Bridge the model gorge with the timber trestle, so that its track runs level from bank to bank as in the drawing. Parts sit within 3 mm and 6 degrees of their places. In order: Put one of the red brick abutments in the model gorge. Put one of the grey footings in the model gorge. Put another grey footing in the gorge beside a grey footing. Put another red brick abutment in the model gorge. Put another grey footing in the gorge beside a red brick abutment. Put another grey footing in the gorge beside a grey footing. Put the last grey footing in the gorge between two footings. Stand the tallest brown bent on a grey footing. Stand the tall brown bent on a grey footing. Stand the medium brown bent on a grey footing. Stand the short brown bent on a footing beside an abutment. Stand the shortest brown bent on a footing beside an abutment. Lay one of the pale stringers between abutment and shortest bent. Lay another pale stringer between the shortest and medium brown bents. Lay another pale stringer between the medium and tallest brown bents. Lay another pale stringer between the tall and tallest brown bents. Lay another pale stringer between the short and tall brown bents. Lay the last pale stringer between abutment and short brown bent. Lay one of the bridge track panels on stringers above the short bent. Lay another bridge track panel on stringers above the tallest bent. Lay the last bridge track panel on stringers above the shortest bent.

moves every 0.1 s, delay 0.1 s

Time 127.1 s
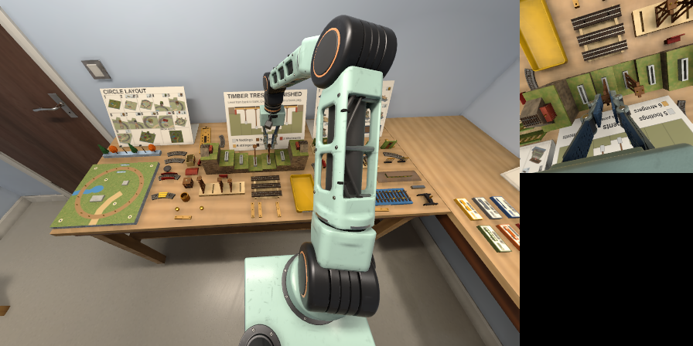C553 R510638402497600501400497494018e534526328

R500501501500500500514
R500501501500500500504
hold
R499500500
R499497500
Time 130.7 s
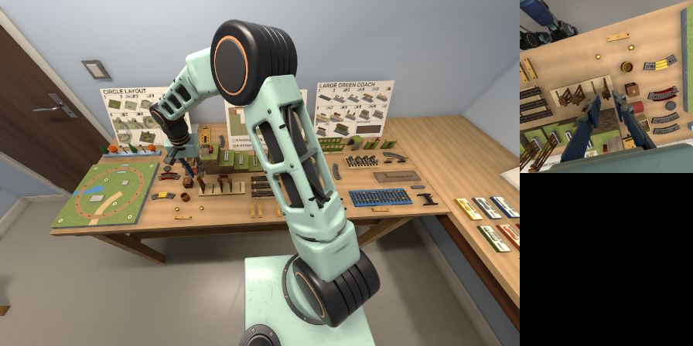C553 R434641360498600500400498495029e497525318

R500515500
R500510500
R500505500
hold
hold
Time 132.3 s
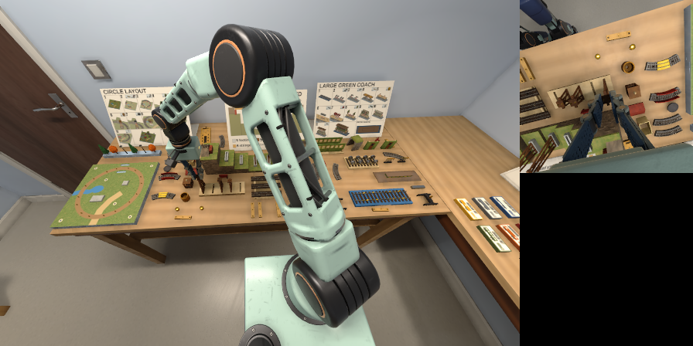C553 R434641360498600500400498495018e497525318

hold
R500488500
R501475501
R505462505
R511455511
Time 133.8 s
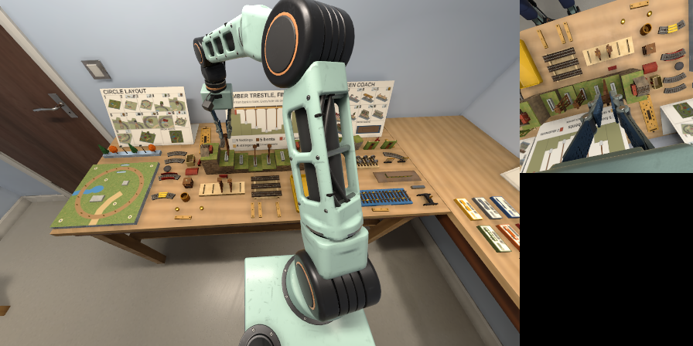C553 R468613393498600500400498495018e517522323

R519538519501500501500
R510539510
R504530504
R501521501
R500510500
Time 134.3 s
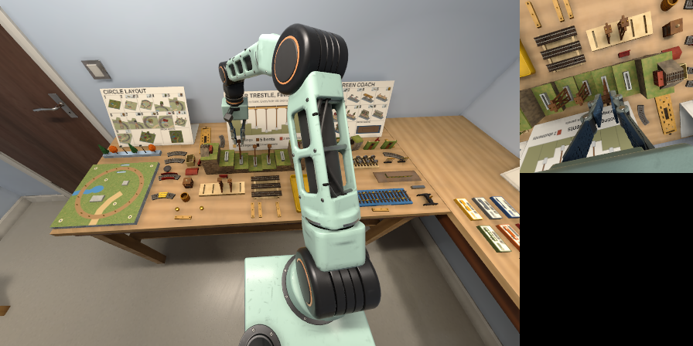C553 R476631400497600500400497495018e519529330

R500503499
hold
R500500500
hold
hold
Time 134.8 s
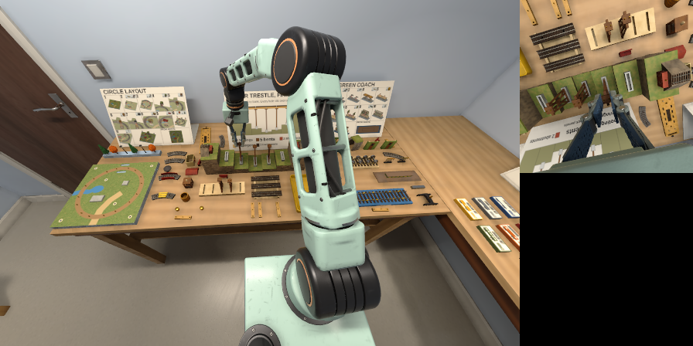C553 R476633400497600501400497495018e518529330

hold
hold
R500502499
R500505499
R500506499
R500505500
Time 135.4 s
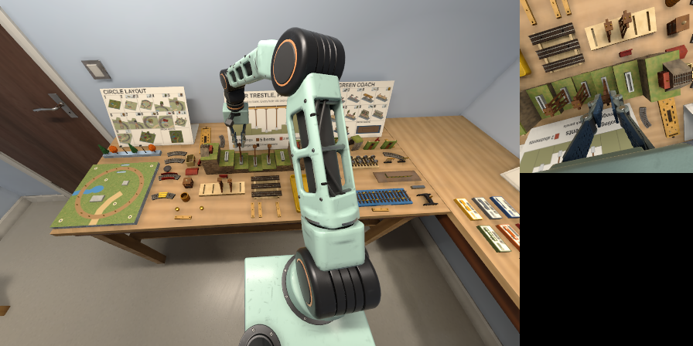C553 R475635400497600500400497495018e518529330

R500505500
R500505500
R500506499
R500505500
R500504500
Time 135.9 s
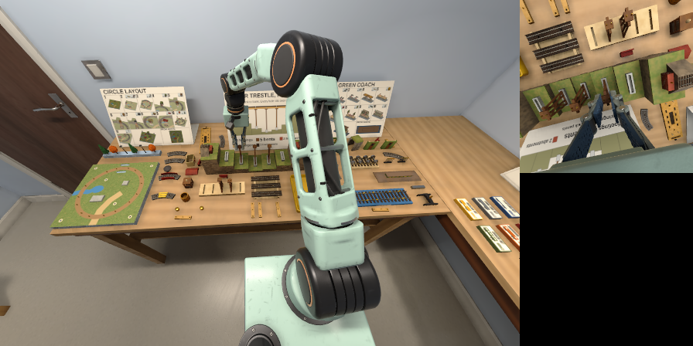C553 R476638400497600500400497495018e518530331

hold
hold
R500501500500500500514
R500501500500500500504
hold
hold
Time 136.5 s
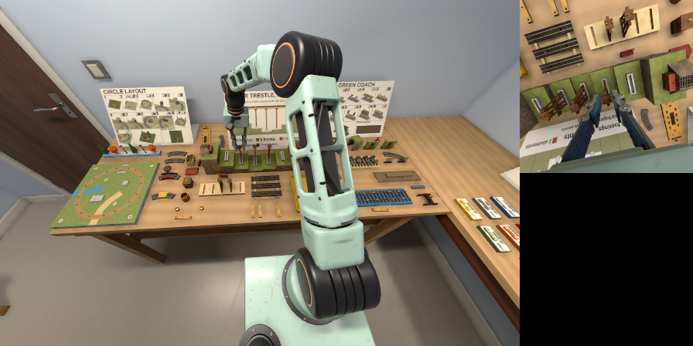C553 R476638400497600500400497495026e518530331

R500497500
R500488500
R498480497
R492476487
R486480475499500499507
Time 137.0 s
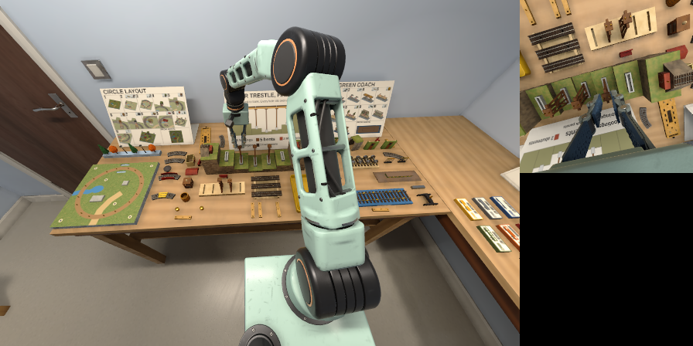C553 R475632398497600501400497495022e518526327

R482489466
R479498461
R477503458
R477505458
R478507459
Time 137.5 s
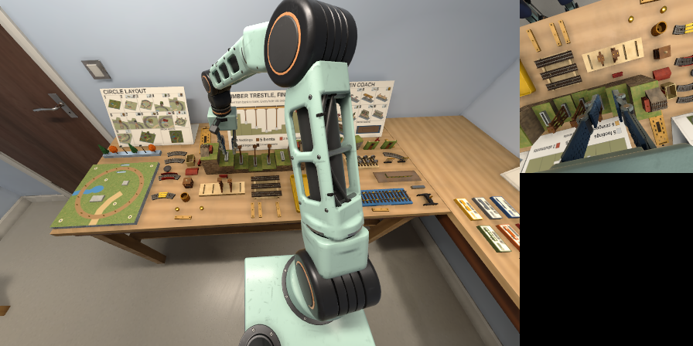C553 R464629378498600500400498495029e514517317

R480509462
R483514469499500500500
R488517478
R494517489
R499513497
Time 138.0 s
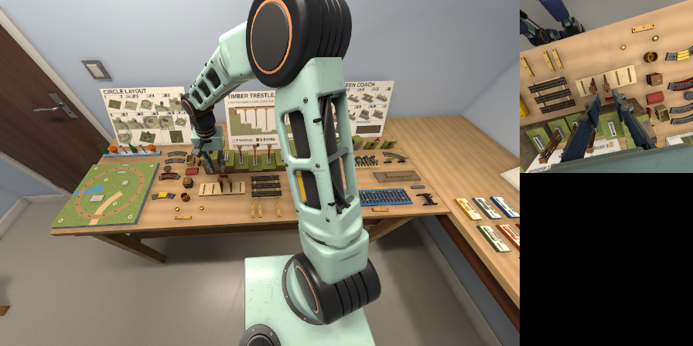C553 R455636361498600500400498495029e509516313

R500507500
hold
hold
hold
hold
R501508500
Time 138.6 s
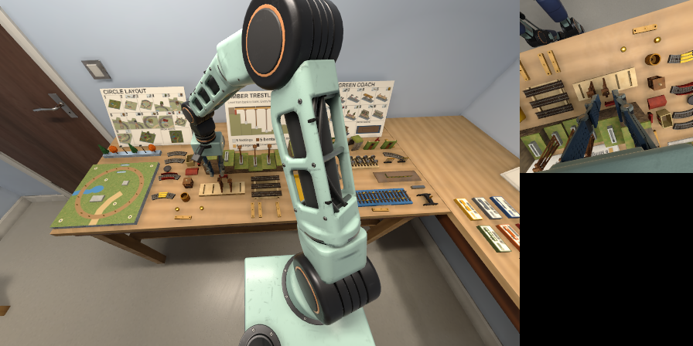C553 R455639361498600499400498495029e509517314

R501517499
R501522499
R500521500e497510510
R500515500500499500500e498508508
R500508500e498504504
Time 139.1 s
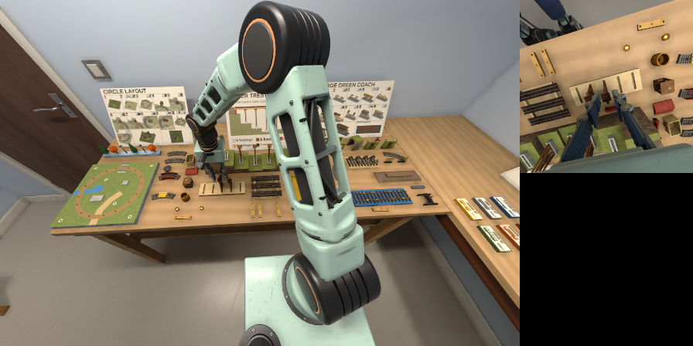C553 R455648361498600499400498494029e507521318

Re499501502
hold
hold
R500500500500500500485
hold
hold
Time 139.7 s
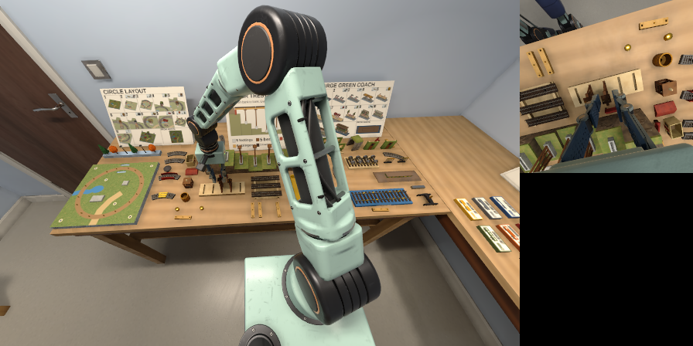C553 R455649361498600499400498494027e507521319

hold
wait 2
R500499500500500500495
R500494500
R500489500
R500489500
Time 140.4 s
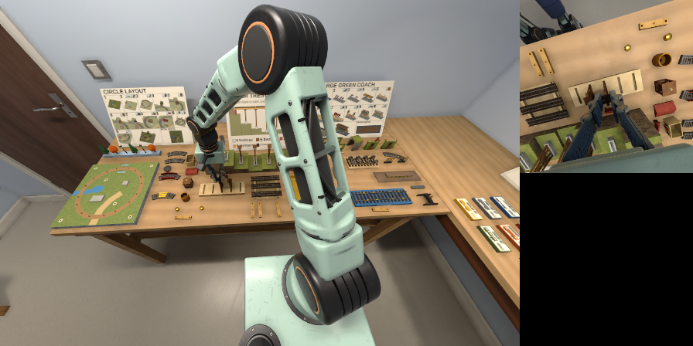C553 R455647361498600499400498494018e507520318

R500493500
R500497500
hold
hold
R501489501
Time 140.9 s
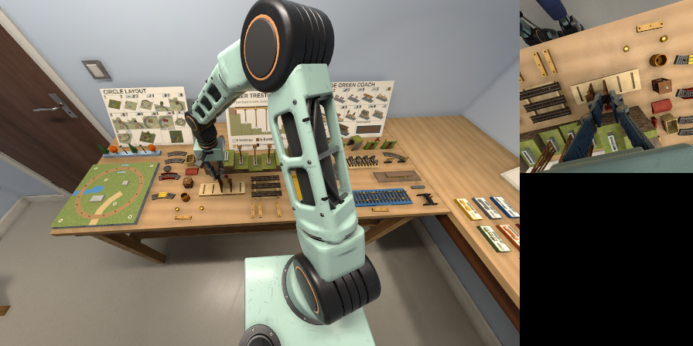C553 R455645361498600499400498494018e508519317

R502476502
R506465503
R512458506
R520457511
R527461516499501500500
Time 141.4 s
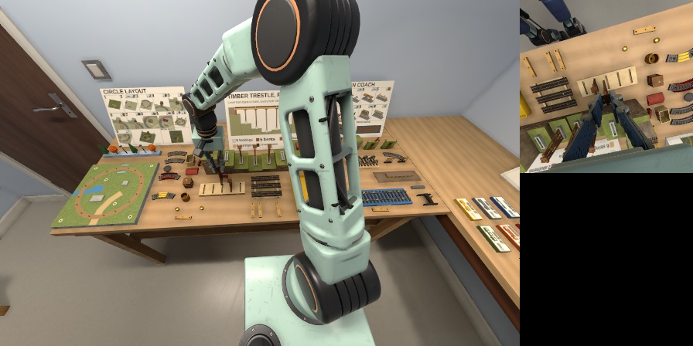C553 R459628363498600500400498494018e515512309

R533469520
R538475522
R540481523
R543486524500500500500
R544490525
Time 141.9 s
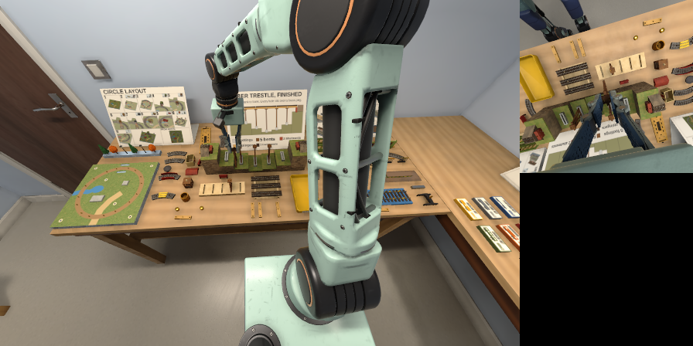C553 R479613375497600499400497494018e524509306

R544492525
R544493525
R544494526500500500500
R545497526
R544502525e518510514
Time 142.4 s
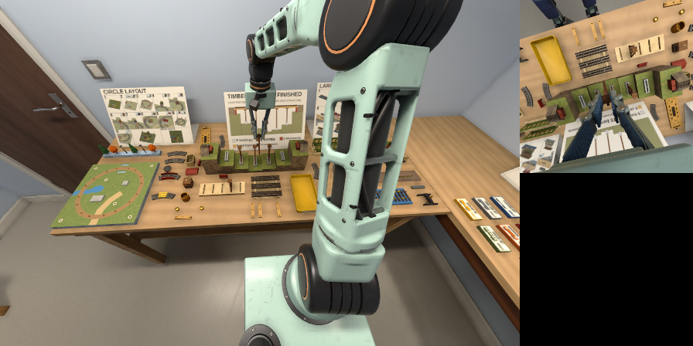C553 R503609389497600499400497494018e532511311

R543509524
R540517523500500500500
R534528520
R526537516
R517540510
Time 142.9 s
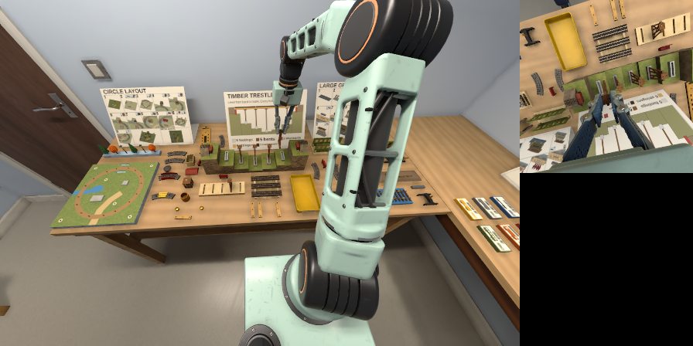C553 R524618401496600498400496494018e540520321

R508537504
R502529501
R500519500
R500509500
hold
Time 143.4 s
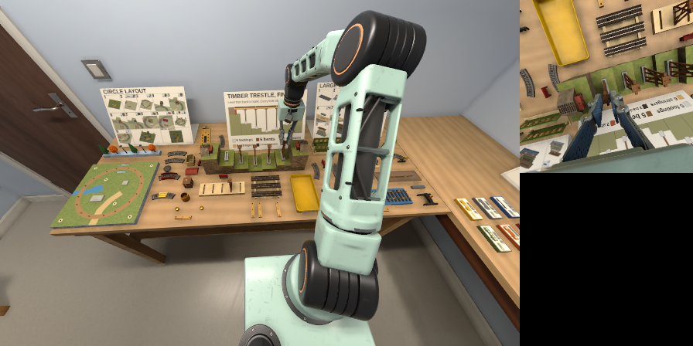C553 R528634403496600499400496495018e542524326

hold
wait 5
R500501501
R500502501
R500504501
R500505500
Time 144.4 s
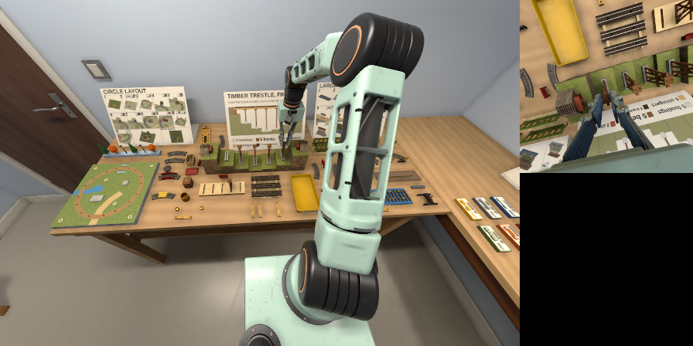C553 R528635403496600499400496494018e542525327

R500505500
R500505500
R499506500
R499505500
R500502500
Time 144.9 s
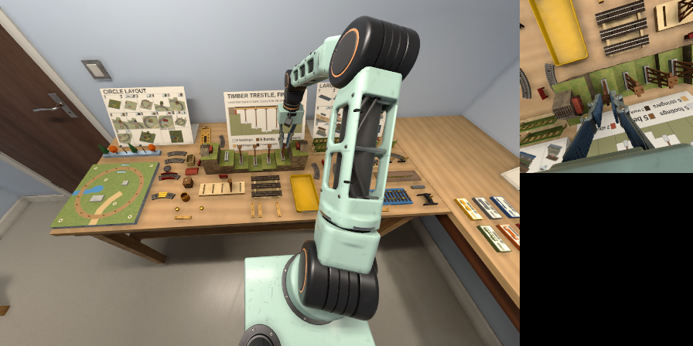C553 R528638403496600499400496495018e541526328

hold
hold
R500500500
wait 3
R500501500500500500514
R500501500500500500504
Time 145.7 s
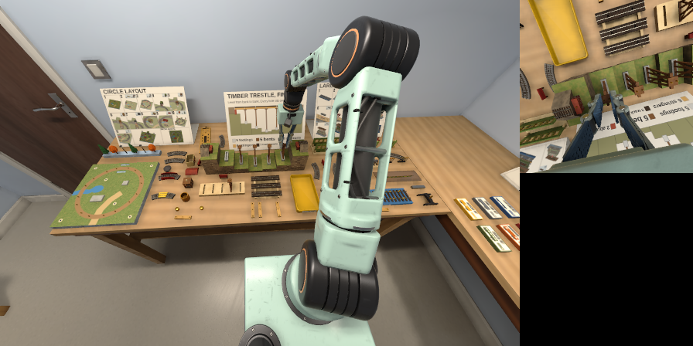C553 R528638403496600499400496495018e542526327

hold
hold
R500498500
R500490500
R498480499
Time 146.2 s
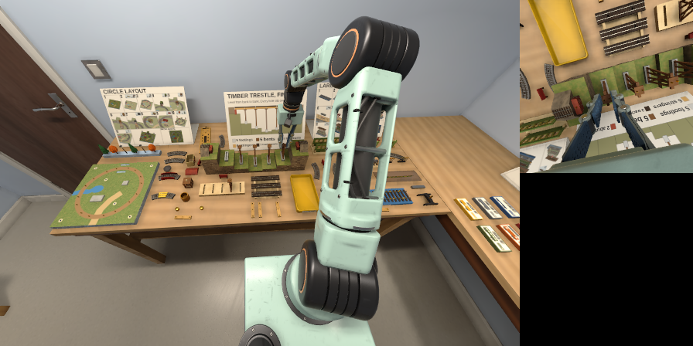C553 R528637403496600499400496495022e542525327

R487477492
R473481482500500500507
R462490475
R457497472
R456502472
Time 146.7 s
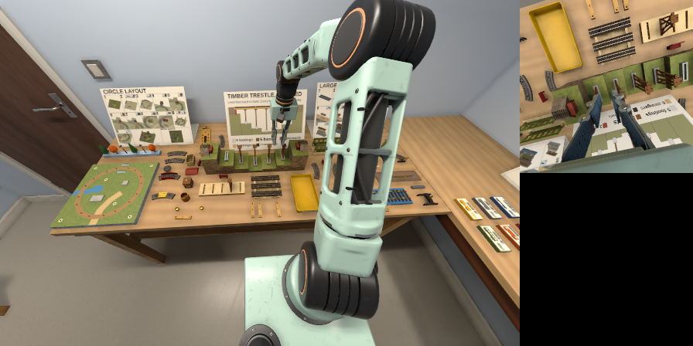C553 R515628395497600500400497494029e535517319

R456503472
R456504471500500499500
R456505471
R457506473
R457507472
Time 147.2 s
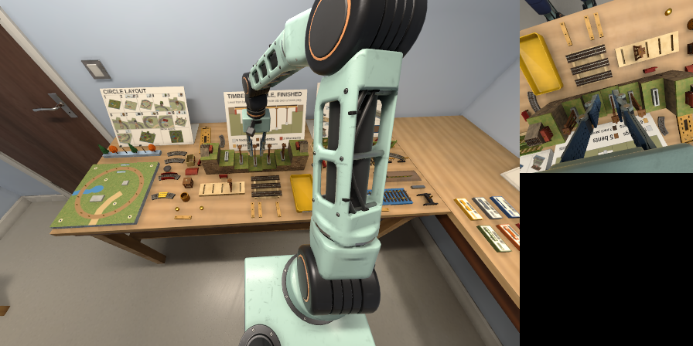C553 R491630379498600500400498494029e524513313

R457508472500500500500
R458509472
R462512476
R470515480
R482516488
